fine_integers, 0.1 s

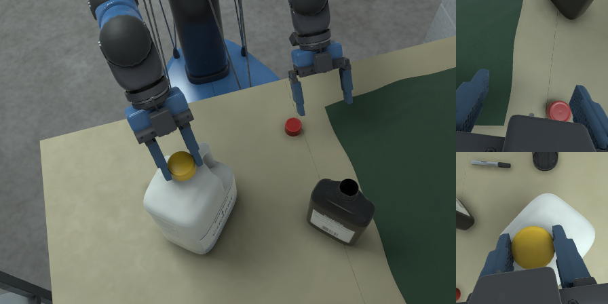R 686 -123 270, 61 12 -79, 21 -98 0, 46. L 552 191 108, 67 0 -74, 0 -100 0, 94. Camera 1040 -67 1006, -43 3 -90, 24 97 -8
68634,-12267,27029,-28952,-3038,-10017,4600,55192,19056,10775,-29320,-36,-11260,9400

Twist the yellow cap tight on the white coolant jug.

68555,-12359,26993,-30021,1501,-10369,3641,55174,19042,10782,-29319,-33,-11264,9400
